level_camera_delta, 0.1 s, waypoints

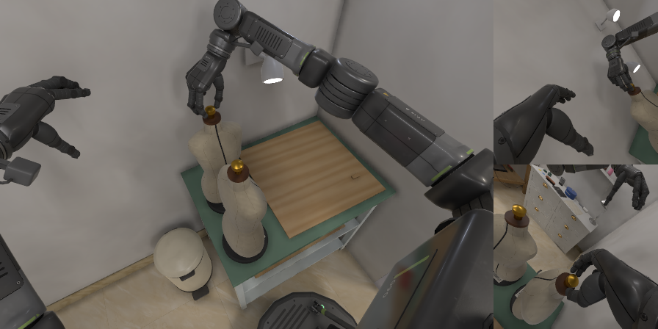R -115 455 539, -4 100 -1, -72 -4 -69, 31, tips 15 24 124, 24 70 126, 7 70 126, -10 40 66, -22 40 59. L -327 324 353, 9 82 57, -13 58 -81, 96, tips 15 12 123, 21 -106 124, 4 -106 125, -13 -107 122, -28 -104 102. Base. Camera 1640, -3 80 60, 100 3 0

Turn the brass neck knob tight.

R501500500500501500496t500502500i500497500m500498500r500500500l500500500 L501500500500500499500i500500500m500500500 B500500500
